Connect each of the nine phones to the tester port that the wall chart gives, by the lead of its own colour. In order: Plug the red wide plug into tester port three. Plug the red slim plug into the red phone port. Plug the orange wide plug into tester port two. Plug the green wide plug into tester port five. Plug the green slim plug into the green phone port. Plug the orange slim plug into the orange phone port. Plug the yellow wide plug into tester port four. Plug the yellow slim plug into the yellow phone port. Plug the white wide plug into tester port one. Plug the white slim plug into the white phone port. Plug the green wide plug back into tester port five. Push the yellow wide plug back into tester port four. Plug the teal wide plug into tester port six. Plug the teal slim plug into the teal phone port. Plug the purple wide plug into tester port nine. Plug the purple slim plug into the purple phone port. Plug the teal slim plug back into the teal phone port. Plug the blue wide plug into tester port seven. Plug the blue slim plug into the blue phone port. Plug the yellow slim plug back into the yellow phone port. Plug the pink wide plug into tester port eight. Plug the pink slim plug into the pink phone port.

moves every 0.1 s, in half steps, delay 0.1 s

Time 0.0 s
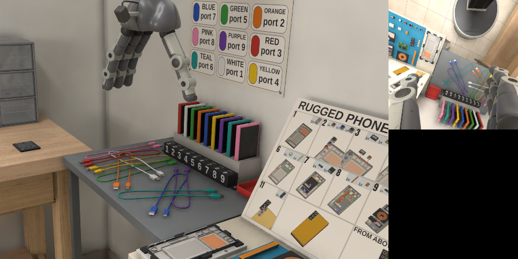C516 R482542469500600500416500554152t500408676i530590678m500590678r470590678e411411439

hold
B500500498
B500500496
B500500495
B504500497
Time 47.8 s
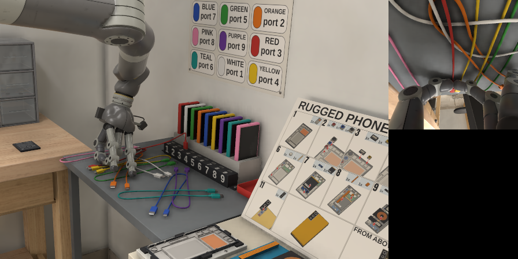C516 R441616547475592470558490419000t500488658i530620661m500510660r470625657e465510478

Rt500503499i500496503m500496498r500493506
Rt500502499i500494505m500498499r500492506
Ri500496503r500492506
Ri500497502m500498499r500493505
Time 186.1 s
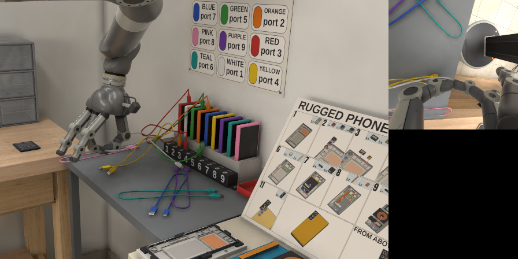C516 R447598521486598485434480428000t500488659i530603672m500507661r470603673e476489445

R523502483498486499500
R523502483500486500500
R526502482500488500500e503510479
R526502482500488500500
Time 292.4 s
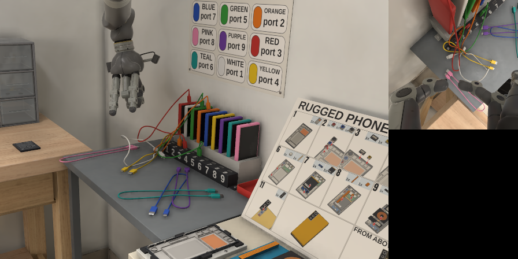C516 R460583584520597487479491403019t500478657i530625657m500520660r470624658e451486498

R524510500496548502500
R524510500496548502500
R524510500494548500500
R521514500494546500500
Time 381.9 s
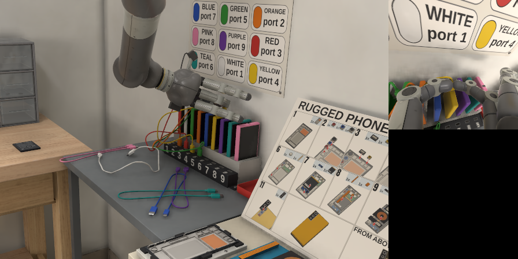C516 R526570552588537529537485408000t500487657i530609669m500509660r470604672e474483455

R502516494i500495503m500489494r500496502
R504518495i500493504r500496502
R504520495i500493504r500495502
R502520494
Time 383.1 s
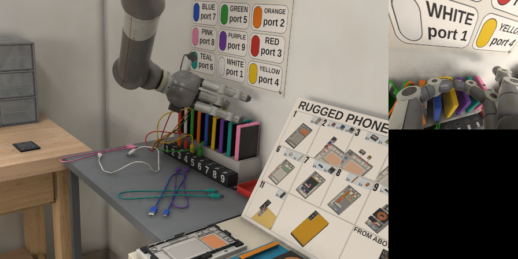C516 R526571552588537529536485408000t500487657i530596676m500509660r470595676e474484455

R500502500t500496500i500517490m500505499r500517491
Rt500494501i500516490m500507500r500520487
Rt500494501i500516489m500508501r500516489
R497502497t500494502i500513490m500504501r500513490
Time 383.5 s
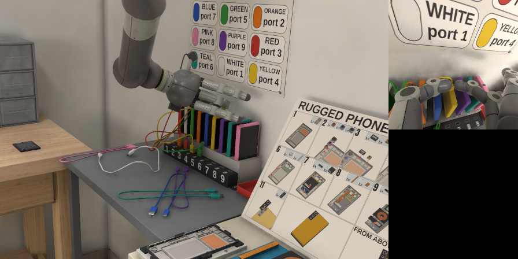C516 R526570552588538528536484408006t500484657i530614666m500514660r470614665e474484455

R482494493
R465484486500498500500t500496501
R450468478502496501500
R441464473502494504500t500501500
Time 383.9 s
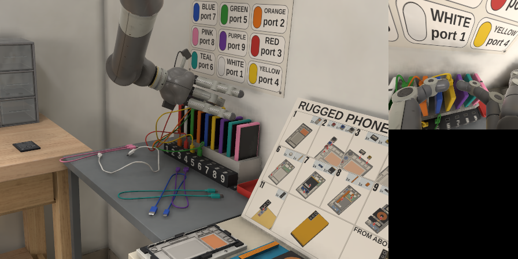C516 R520568550588538529537485408013t500479658i530624657m500516660r470624658e474482453

R426482481502492504500e501482477
R415510495503492505500e502510494
R411538505503492505500e503532515
R416556509503490503500e503548524
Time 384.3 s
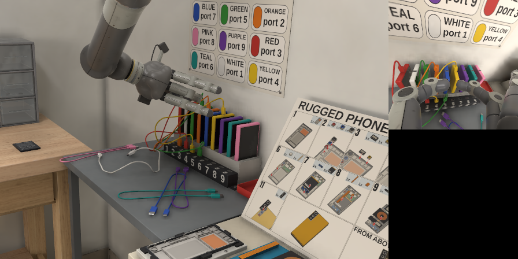C516 R503566547584541536543488411012t500480658i530625657m500516660r470624657e474478449

R423564510503490503500e502556528
R434566509503492505500e500560524
R452560509503494505500
R474554509502494504500
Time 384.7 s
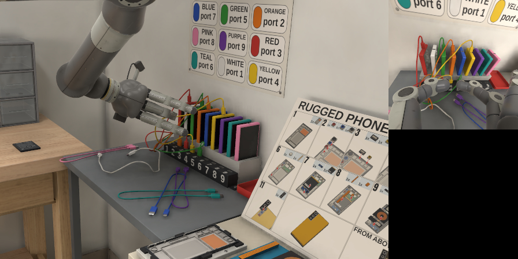C516 R486580549580543542550492414012t500481658i530624657m500516660r470624657e475490454

R494546510
R506542511502496501500
R513538509
R512530508500498503500
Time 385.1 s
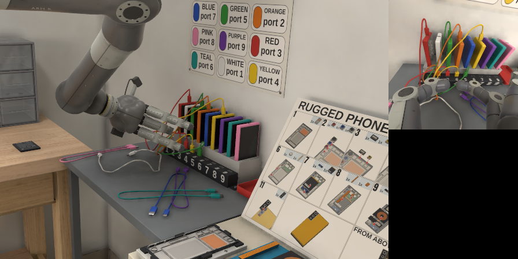C516 R486591552578543545552493415012t500481658i530625657m500516660r470624657e474497458

R506518505
R502506501500498500500
hold
hold
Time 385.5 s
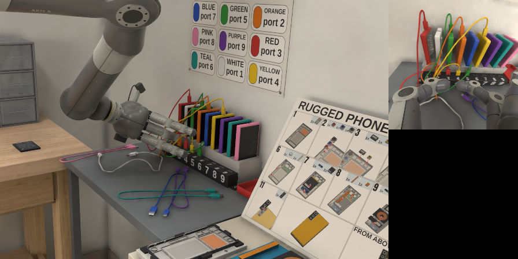C516 R487594553578543546553494416012t500481658i530625657m500516660r470624657e474499459

hold
R515510513
R530520523
R535524527
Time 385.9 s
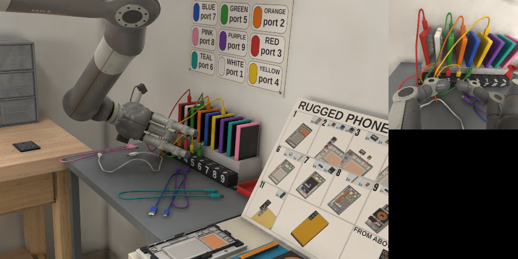C516 R489595555578543546553494416012t500481658i530625657m500516660r470624657e473499459

R532522527
R527514523
R523506520
R518502518
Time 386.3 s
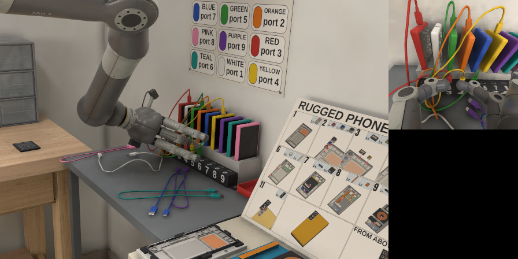C516 R496599560578543546553494416012t500481658i530625657m500516660r470624657e472501464

R517500520
R517500520
R517500517
R512500510
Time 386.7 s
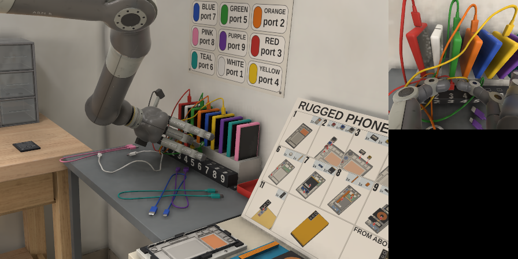C516 R500600564578544546553494416011t500481658i530625657m500516660r470624657e471501466

hold
hold
hold
hold
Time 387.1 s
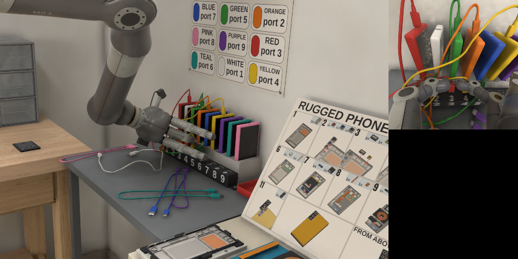C516 R501600565577544546554494416011t500482657i530625657m500516660r470624657e471501467

hold
R508498507t500500501m500498500
R512498508t500501500m500498499
R510500506t500503499i500497503m500493497r500498502
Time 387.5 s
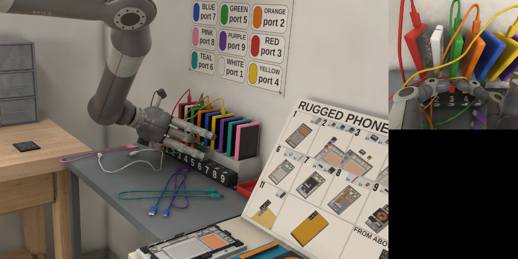C516 R501600565577544546554494416010t500482657i530625657m500516660r470624657e471501467

Rt500505498i500493506m500490495r500493506
R509502502t500505498i500493506m500490495r500491508
R507504501t500505499i500492506m500493497r500491507
R506506500t500503500i500492506m500496499r500492506
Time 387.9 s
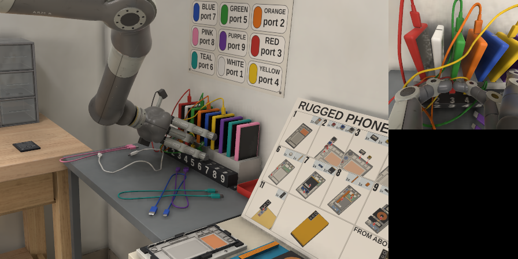C516 R501600566577543546554494416000t500486655i530618663m500509657r470618663e471501467

R504510498t500501501i500492506m500500501r500496503
R503512500i500492506m500500501r500501499
R503512500i500493505m500500501
R501516498i500496503
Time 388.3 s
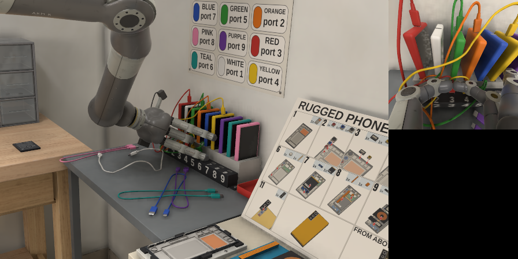C516 R501601566578543546554494416000t500487656i530614666m500508657r470609669e471502467

R501518498t500500501i500498501m500501501r500505496
R501520498i500499500m500501502r500507495
R501522498t500499502i500501499m500502502r500509494
Ri500499500r500509493
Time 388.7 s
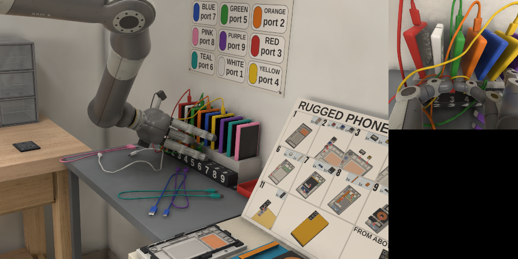C516 R501601566578542546554494416000t500487655i530615665m500509658r470610669e470502468

Ri500501499r500507494
Ri500502498r500504497
Ri500503498
Ri500504497r500501499
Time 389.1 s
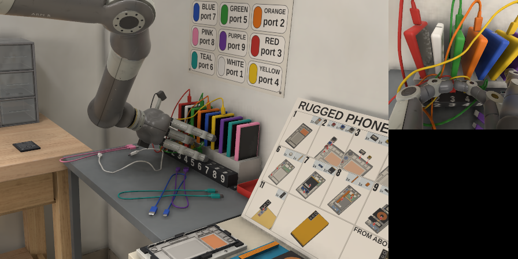C516 R501601566578543547554494416000t500488655i530616663m500510659r470620662e470502468

Rr500502498
Ri500502498r500503497
Ri500502498
R501520496
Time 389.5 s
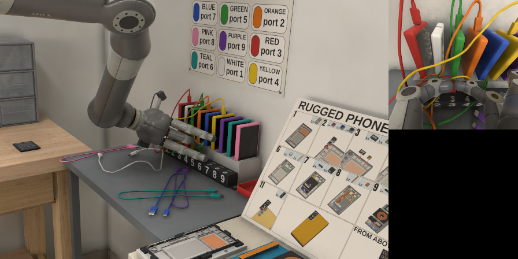C516 R501601566578543547554494416000t500488655i530620661m500511659r470618663e470502468

R500520494i500502499e500516497
R498522493
R499522492r500505495
R499524492
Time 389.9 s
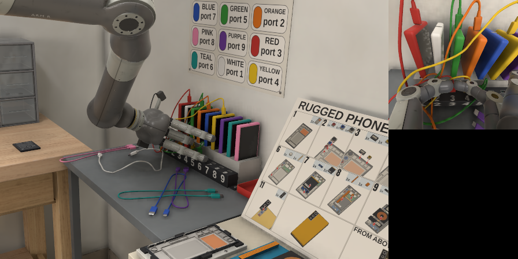C516 R500601565578543547554494416000t500488655i530623659m500511659r470618663e471503467

R498524493i500501499
R498526493
hold
Ri500499500
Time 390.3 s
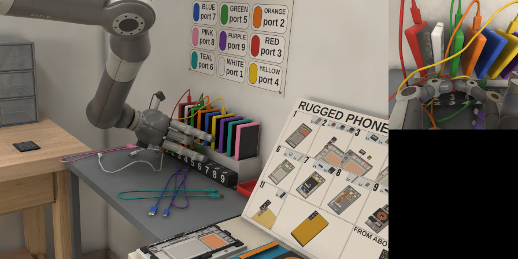C516 R500601565578542547554494416000t500488655i530623659m500511659r470618663e471503467

hold
hold
hold
hold
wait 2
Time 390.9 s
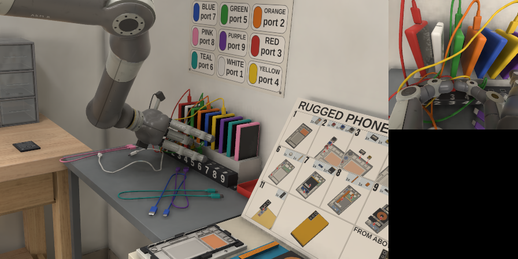C516 R500601565578542547554494416000t500488655i530622659m500511659r470618663e471503467

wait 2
R500514497m500501501
R500504500t500496503i500501500m500503501r500506495
R500502500t500493503i500502499m500506501
Rt500492502i500502498m500507500r500506494
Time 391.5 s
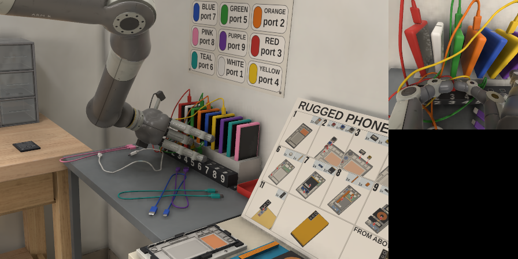C516 R500601565577543546553494416001t500488655i530622658m500512660r470618663e471503467

Rt500492503
R497502500t500493502r500503497
R484494491t500494502r500503497
R469482481499502502500t500494502r500503497
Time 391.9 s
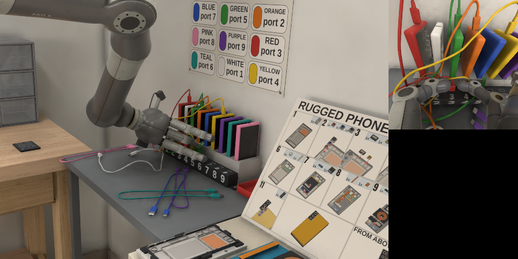C516 R500601565577543546553494416013t500481657i530624657m500518660r470620661e471502466

R454468474495508509500r500503497
R448460468491514516500t500500501r500503497
R450462475488522524500t500502500r500503497
R452472482485526532500r500503497
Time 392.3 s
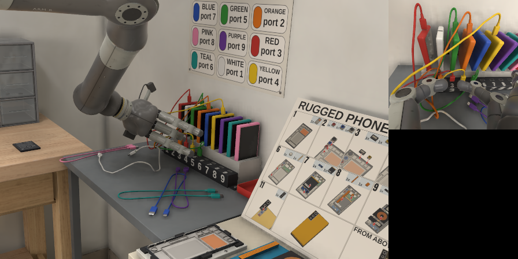C516 R491595559577550540549494413018t500477658i530624657m500519660r470619662e472497464

R455482491486528538500t500502499r500506494e496476507
R463486494486530538500
R466490497485530539500
R466492500486530541500
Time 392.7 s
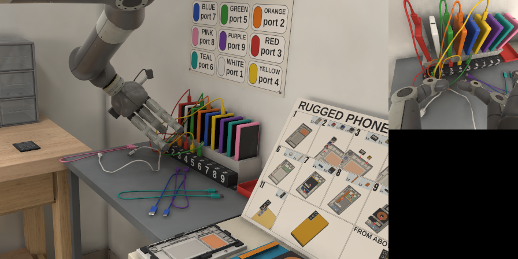C516 R481591556567572519532496405016t500479658i530624657m500519660r470618663e471491465

R466496503486530541500
R468498504489528541500e494504516
R468500507493528542500e498514509
R468504507499530541500e503520497
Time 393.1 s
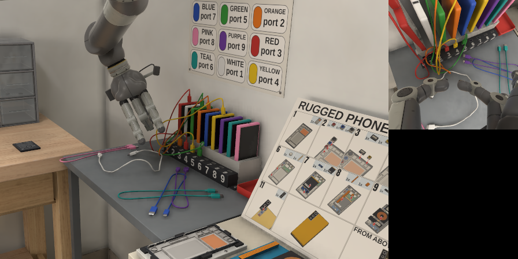C516 R473590556544590500512494401016t500479658i530624657m500519660r470619662e469488469

R468508510502530541500e504530495
R471510512503528542500
R474512515503528542500
R477516515503530542500
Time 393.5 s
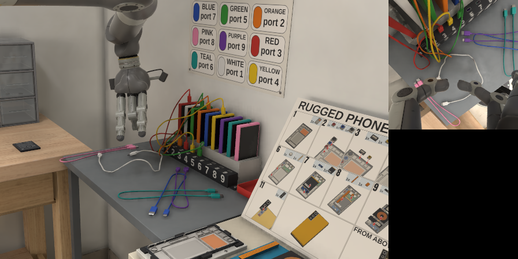C516 R465591558513599493491495401016t500479658i530624657m500519660r470619662e470494469

R480522517505528541500
R485528521507528541500e501560490
R491534526511528539500e499570489
R499542526513526535500e496570486
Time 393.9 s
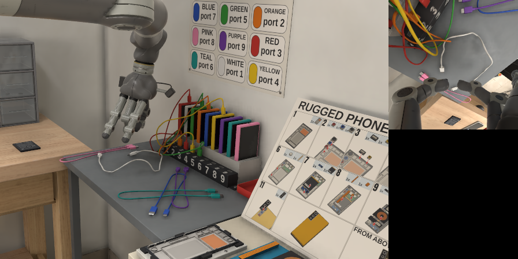C516 R460596562481598497471492405016t500479658i530624657m500519660r470619662e470504468

R506540521510520525500e494558495
R508534518507514516500
R511532515
R514530512
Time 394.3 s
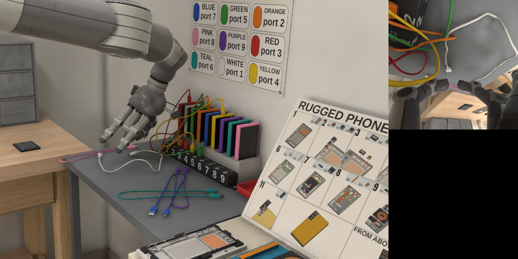C516 R460604567462592508458491410016t500479658i530624657m500519660r470619662e469516467

R509516508
R503504503
hold
hold
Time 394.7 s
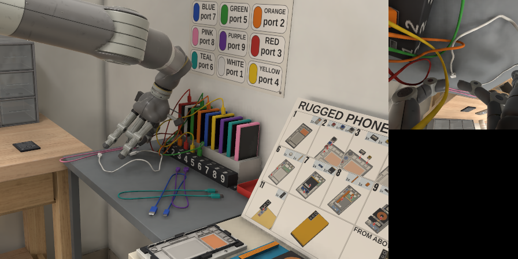C516 R462608569461592509458491410016t500479658i530624657m500519660r470619662e467519470

R500502500500496494500
R500502500498492487500r500505496
R497504500493488481500
R496506502491484477500r500505496
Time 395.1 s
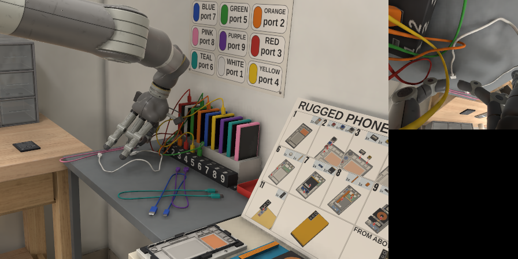C516 R462608569465594507460492409016t500479658i530624657m500519660r470619662e467517471

R496504502492484475500r500504496
R497506500492484475500r500502498
R497504500494484476500e492486522
R497506500493488481500
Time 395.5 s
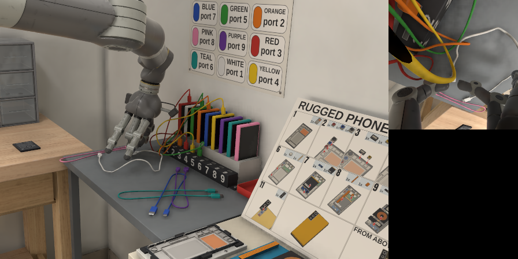C516 R462610569483598498470493405016t500479658i530624657m500519660r470624657e465512476

R497506500495492488500
R500508500498496493500
R500512500500498497500
R500516500
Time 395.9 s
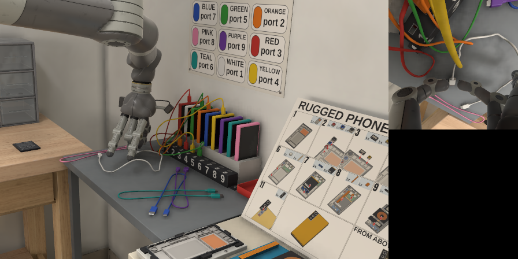C516 R462611569493600494476493403016t500479658i530624657m500519660r470624657e464511479

R500512500
hold
hold
R498498499t500504500m500496500
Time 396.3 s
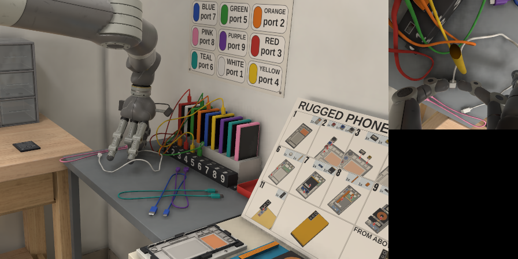C516 R462614569493600494476493403016t500479658i530624657m500519660r470625657e463512480

R498498499t500505500m500495500
Rm500495500
Rt500504500m500495500
Rt500501500m500498500
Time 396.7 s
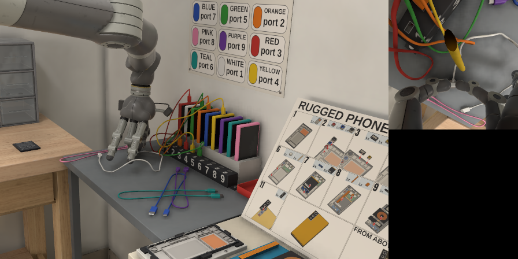C516 R462613569494600494476493403008t500483658i530624657m500514660r470625657e464512480

R500498500t500502498i500499502m500493496r500498502
R500488500t500506495i500496503m500487492r500493506
R500476500t500510493i500493506m500482488
R500470500i500492506m500483489r500492506
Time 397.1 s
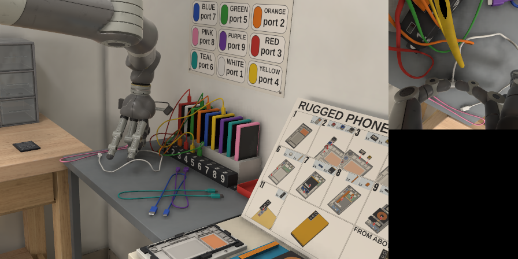C516 R462612569494600494476493403007t500483658i530622659m500513660r470621661e464511479

R498474499t500512493i500492506m500482489r500492506
R498486499i500492506m500482490r500492506
Ri500492505r500492505
Ri500492505r500492505
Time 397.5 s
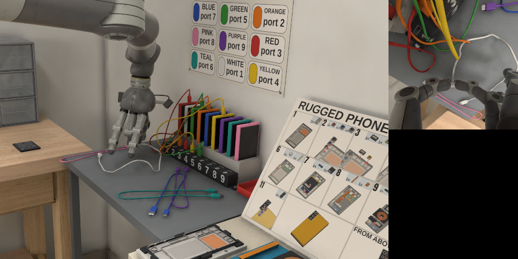C516 R461607568494600494476493403007t500483658i530612666m500513660r470611668e465508479

Ri500492505r500492505
R500498500500500497500i500492504r500492505
R500492500499494492500i500492504r500493504
R497486500497488485500i500493504r500496502e498486506
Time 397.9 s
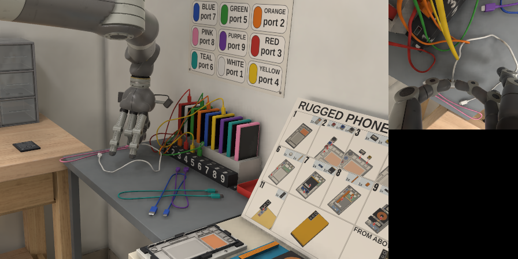C516 R462607568495600494477493403007t500483658i530602672m500513660r470602674e465507479

R496482499497484479500
R496478499495482475500i500495503r500499500
R497476500495480472500
R499478502496478470500r500498501
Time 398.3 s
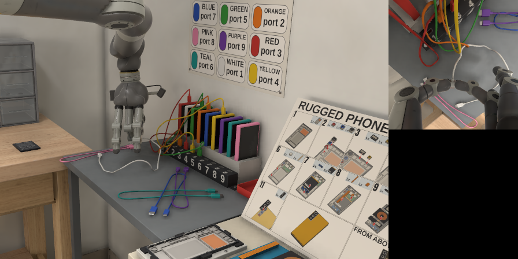C516 R461603568513599492488493401007t500483658i530596676m500513660r470598675e464502481

R502482501498478472500r500497501
R506484500499480473500
R510486501502480473500e497482503
R511492502504480471500
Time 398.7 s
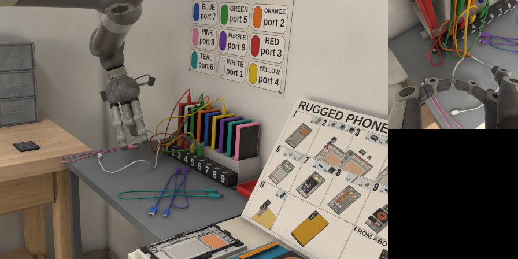C516 R463599569535593495504494400007t500483658i530595676m500513660r470595676e462495484

R513492503506480471500
R513494506506480471500
R516494506506480471500
R517494504505480473500e500498500
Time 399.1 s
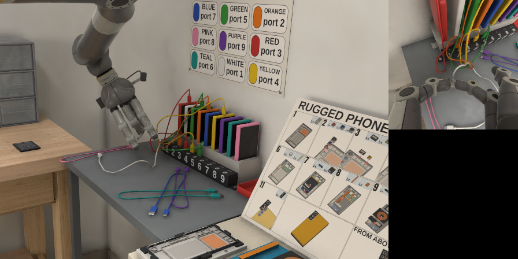C516 R466597570555583506518495402007t500483658i530595676m500513660r470595676e461492485

R516496503505480473500
R516498503506480471500
R517496504506480471500
R515496505507480474500
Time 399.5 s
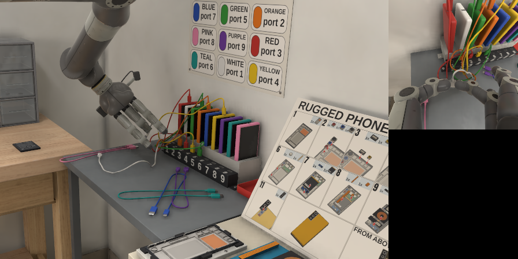C516 R470596571569569519532494406007t500483658i530595676m500513660r470595676e461491486

R513498503507482477500
R513500503504486480500
R517500504503490487500
R523500507505492491500
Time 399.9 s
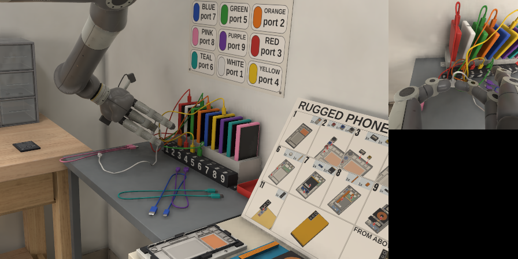C516 R474595573577556531543491410007t500483658i530595676m500513660r470595676e460492487

R528502508505494491500e509512492
R528504511504494493500
R528504511504494493500
R525506508504494493500
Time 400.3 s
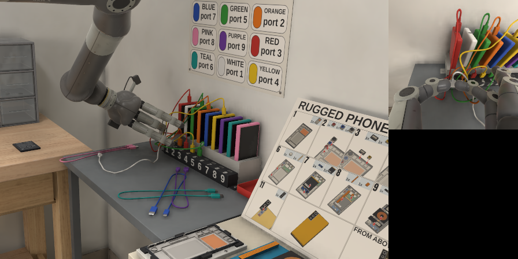C516 R480595575578551536546491412007t500483658i530595676m500513660r470595676e461494486

R526504509504494493500
R525504508504494493500
R515502505
R504500501501498498500
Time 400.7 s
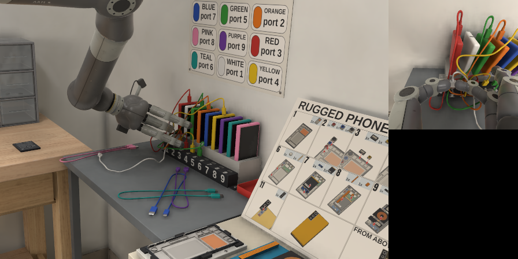C516 R485596577579545541550491414007t500483658i530595676m500513660r470595676e461495485

R500498500
hold
hold
hold
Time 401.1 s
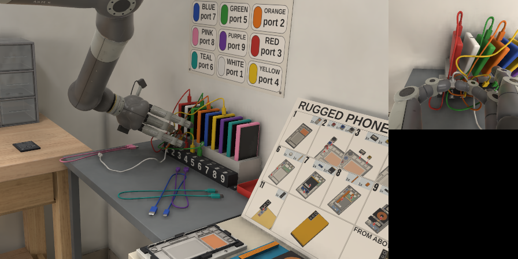C516 R485596577579545541550491414007t500483658i530595676m500513660r470595676e462495485

R501502490501498496500
R503504481502496489500
R502512486500494487500
R500518494501496490500
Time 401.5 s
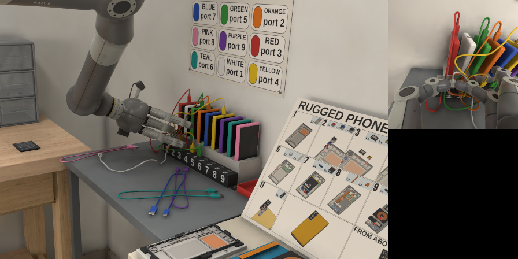C516 R486597574581541543551489415007t500483658i530595676m500513660r470595676e462496485

R499518502501498493500
R500514506500498494500
R506508508
R509504511
